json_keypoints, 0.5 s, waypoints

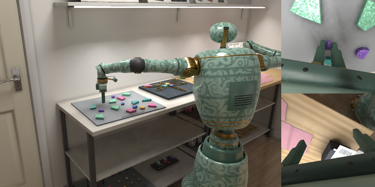R 399 -401 152, 0 0 -100, -87 49 0, 110. L 318 731 48, 0 0 -100, -99 12 0, 15. Base. Camera -1272 910 638, 91 -25 -32, -26 -97 0
{"right": {"points": [398.5, -400.9, 272.4, 455.5, -432.7, 152.6, 342.3, -368.9, 152.3]}, "left": {"points": [318.4, 730.6, 168.4, 300.6, 733.1, 48.5, 335.1, 728.9, 48.3]}, "base": [0.0, 0.0, 0.000]}

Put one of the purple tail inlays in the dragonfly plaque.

{"right": {"points": [398.5, -401.2, 272.3, 455.5, -432.9, 152.5, 342.2, -369.1, 152.2]}, "left": {"points": [346.8, 649.6, 200.2, 330.6, 654.1, 80.3, 361.6, 645.4, 80.1]}, "base": [0.0, 0.1, 0.000]}
